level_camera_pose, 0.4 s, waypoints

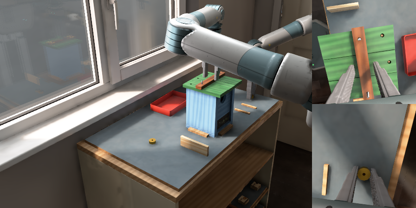R 463 784 1591, 0 100 0, 64 0 77, 28. L 211 556 1334, 0 100 0, -76 0 65, 45. Base. Camera 816, -2 45 89, 100 4 0
R616696648500600500564500577028 L553639584500600500424500565045 B500500500

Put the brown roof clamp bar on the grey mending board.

R616696648499600500564500577045 L553642583500600500424500565045
